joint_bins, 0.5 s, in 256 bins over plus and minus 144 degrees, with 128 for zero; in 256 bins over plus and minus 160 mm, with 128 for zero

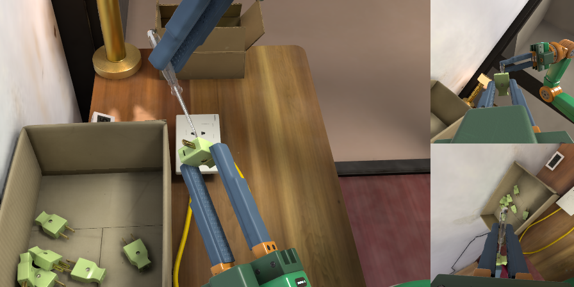R joints 96 48 -52 105 83 -99 -70, 442 -150 306, 57 24 -79, -63 -48 -61, 12. L joints 16 5 -10 102 102 -54 -26, 410 -47 262, 31 -90 31, -76 -4 65, 25. Torso joints 415. Camera 423 257 642, -4 -66 -75, -100 5 1

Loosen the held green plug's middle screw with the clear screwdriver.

128 128 128 128 128 128 128 1 128 125 131 128 125 124 72 0 128
